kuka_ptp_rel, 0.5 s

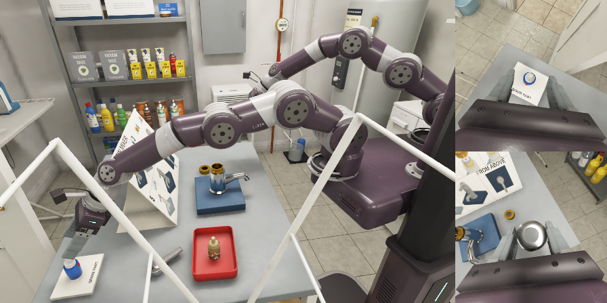R joints -36 56 -5 72 44 25 119, 554 250 228, 31 58 -75, 88 -47 0, 54. L joints 77 60 31 27 150 -25 42, 169 874 126, -7 65 -75, 99 11 0, 62. Torso joints 732. Base. Camera -393 651 643, 81 -29 -50, -35 -94 -3

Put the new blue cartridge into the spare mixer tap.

R: PTP_REL {A1 -0.01, A2 0.03, A3 -0.01, A4 -0.04, A5 -0.06, A6 0.01, A7 0.06}
R: GRIP(44.6)
L: PTP_REL {A1 0.33, A2 10.89, A3 -8.41, A4 -4.31, A5 2.26, A6 -1.47, A7 -2.68}
